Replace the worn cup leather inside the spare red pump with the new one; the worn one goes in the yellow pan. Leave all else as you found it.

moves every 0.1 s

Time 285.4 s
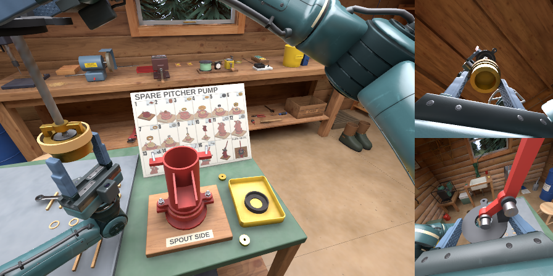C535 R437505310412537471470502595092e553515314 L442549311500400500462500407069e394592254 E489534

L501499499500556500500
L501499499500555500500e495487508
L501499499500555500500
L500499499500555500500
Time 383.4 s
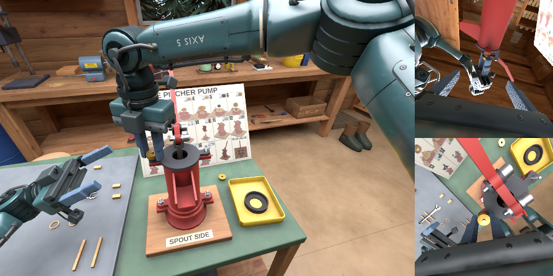C535 R467570328499600500593500463025e539504308 L444570322590459518480500598104e388595238 E489534

R499501500501556499500
R499501500500557500500e493486489
R499501499500557500500
R499501499500544500500
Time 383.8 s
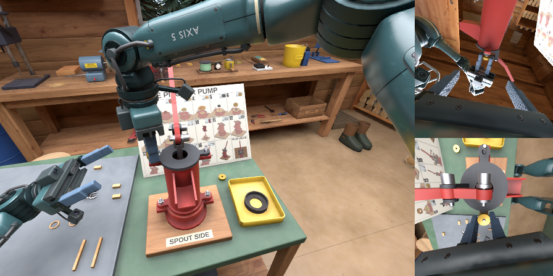C535 R467570328500600500537500407025e537498303 L444570322590459518480500598104e388595238 E489534

R499501500500522500500
hold
hold
R499500500500499500510
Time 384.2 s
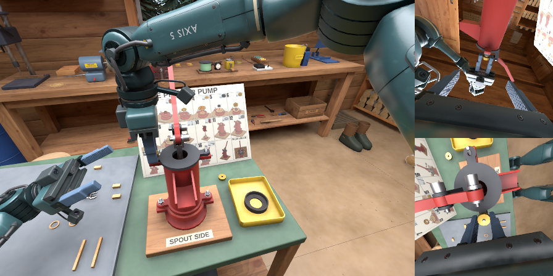C535 R467570328500600500526500403025e536497302 L444570322590459518480500598104e388595238 E489534

R499500500500499500507
hold
hold
R500500500500496500500
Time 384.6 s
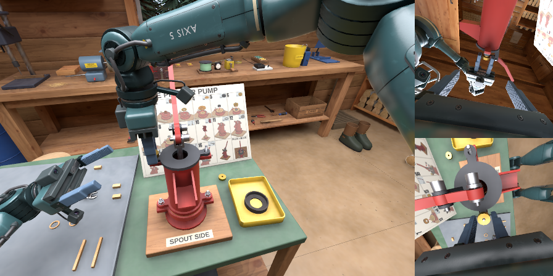C535 R467570328500600500526500404032e536497302 L444570322590459518480500598104e388595238 E489534

R500501500500477500500
R500501500500456500500
R501500500500446500500
R501500500500443500500
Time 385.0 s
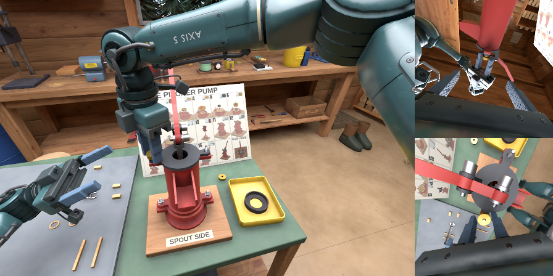C535 R467570328499600500572500430032e538501305 L444570322590459518480500598104e388595237 E489534

R500500500500443500500
R500500500499444500500
R500500500499444500500
R500500500500443500500
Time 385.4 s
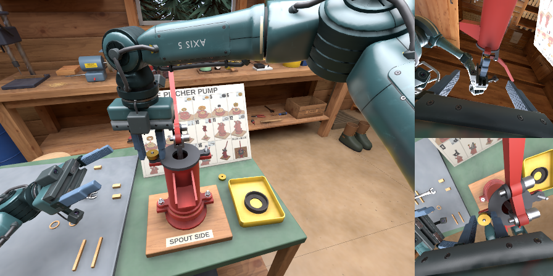C535 R467570328500600499599501517032e540507309 L444570322590459518480500598104e388595237 E489534

R500500500500443500500e501508505
R500500500500443500500
R500500500500444500500
R500500500500444500500
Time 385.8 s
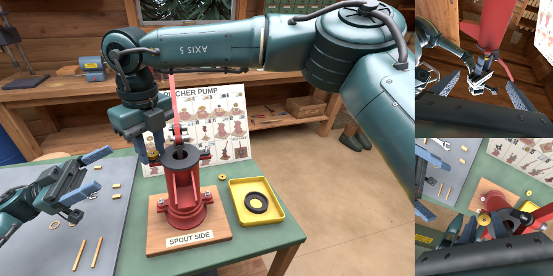C535 R467570328500600500562500579032e541511312 L444571322590459518480500598104e388595238 E489534

R500500500500443500500
R500500500500443500500
R500500500499444500500
R500500500499444500500
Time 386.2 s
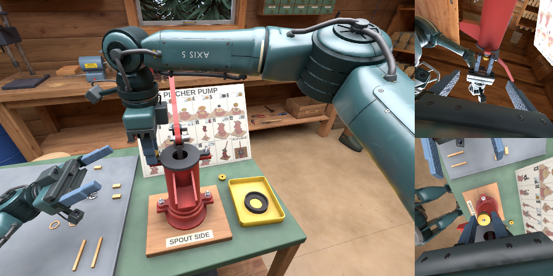C535 R467570328499600500473500596032e542516314 L444571322590459518480500598104e388595238 E489534

R500501500500443499500e499506502
R500500500500443500500
R500500500500443500500
R500500501500444500500
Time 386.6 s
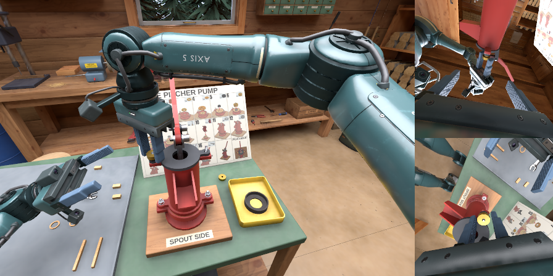C535 R467570328499600500415499553032e542519315 L444571322590459518480500598104e388595238 E489534

R500500500499444499500
R500500500499443499500
R499500500500443500500
R500501500500444500500e500504501
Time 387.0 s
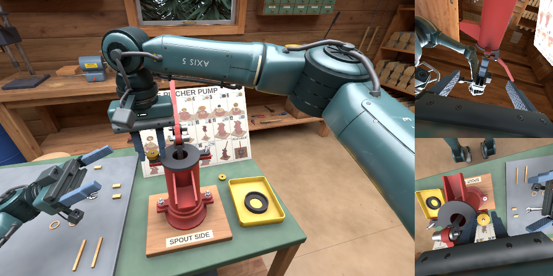C535 R467570328500600500407500463032e541522316 L444571322590459518480500598104e388595237 E489534

R500500500499444500500
R500500500499447500500
R500500500500466500500
hold
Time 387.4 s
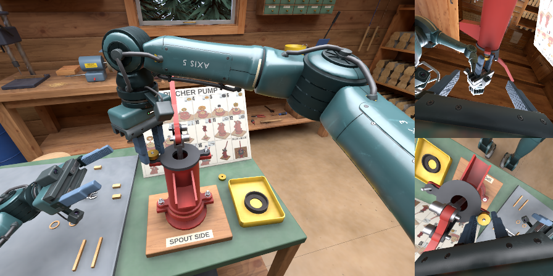C535 R467570328500600500445500417032e541524316 L444570322590459518480500598104e388595237 E489534

hold
R500500500500500500500
hold
hold
R500500500500500500488
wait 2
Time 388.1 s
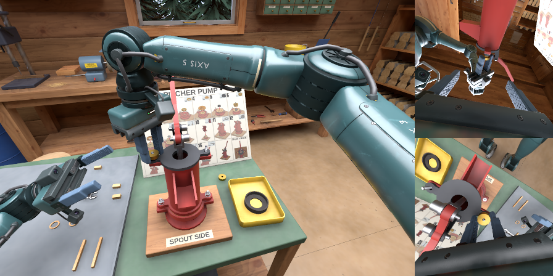C535 R467570328500600500445500416026e541524316 L444570322590459518480500598104e388595238 E489534

hold
R500500500500513500500
R500500500500535500500
R500500500500551500500
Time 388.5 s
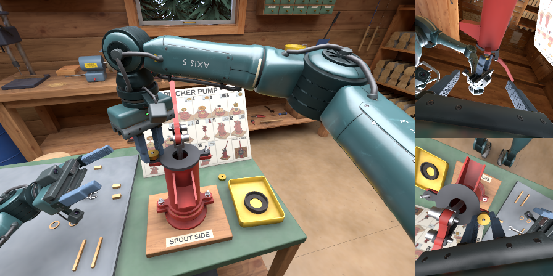C535 R467570328500600500427499431026e541523316 L444570322590459518480500598104e388595238 E489534

R500500500501556500500
R500500500501556500500e500492498
R500500500500556500500
R500500500500557500500
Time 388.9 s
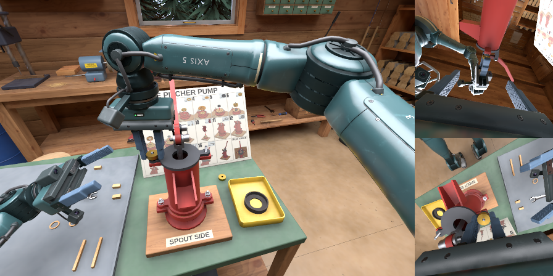C535 R467570328500600500400500497026e541521316 L444570322590459518480500598104e388595238 E489534

R499500500500557500500
R499500500501557500500e500489496
R499500500501557500500
R499500500501557500500
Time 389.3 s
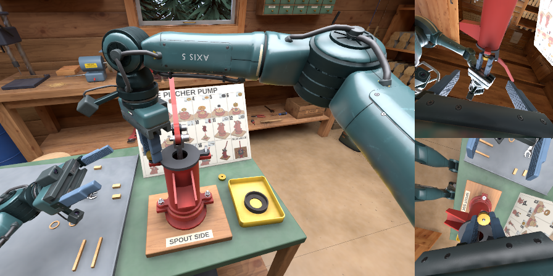C535 R467570328500600500439500579026e541517314 L444570322590459518480500598104e388595238 E489534

R499500500501556500500
R499500500501556500500
R498500500501557501500
R498500500501557501500e499488495
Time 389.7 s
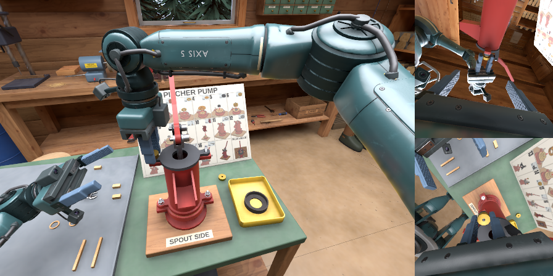C535 R467570328500600499517501599026e541514313 L444570322590459518480500598104e388595238 E489534

R498500500501557500500
R499500501501556500500
R499500501501556500500
R499500501501557500500
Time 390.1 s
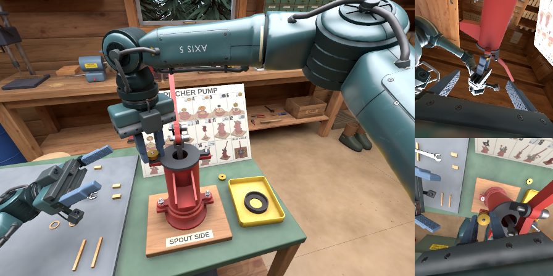C535 R467570328500600499585500553026e541509311 L444570322590459518480500598104e388595238 E489534

R499500501501557500500
R499500501501557500500e496486492
R499500501501557500500
R499500501501556500500
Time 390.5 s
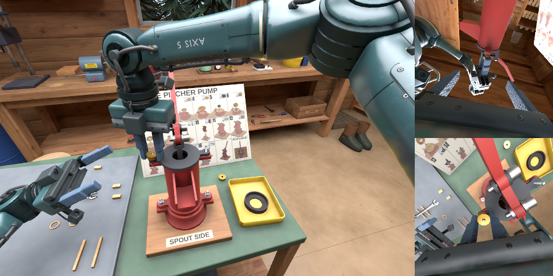C535 R467570328499600499599500483026e539504308 L444570322590459518480500598104e388595238 E489534

R499501500501556500500
R499501500501557500500
R500501500500557500500
R500501500500544500500
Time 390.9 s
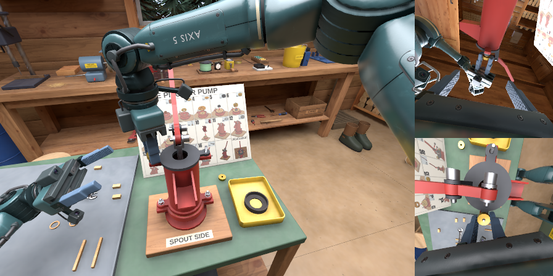C535 R467570328499600500544500410026e538500304 L444571322590459518480500598104e388595238 E489534

R500501500500522500500
hold
hold
R500500500500499500510
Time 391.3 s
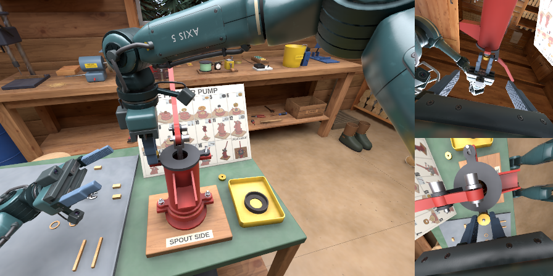C535 R467570328499600500526500403026e537498303 L444571322590459518480500598104e388595238 E489534

R500500500500499500506
hold
R500500500
R500500500500496500500
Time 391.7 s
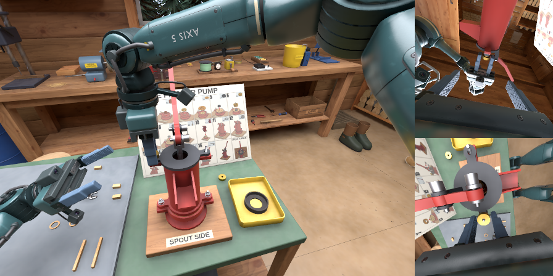C535 R467570328499600500526500404032e537498303 L444571322590459518480500598104e388595238 E489534

R500500500500477500500
R500500500500456500500
R500500500500446500500
R500500501500444500500
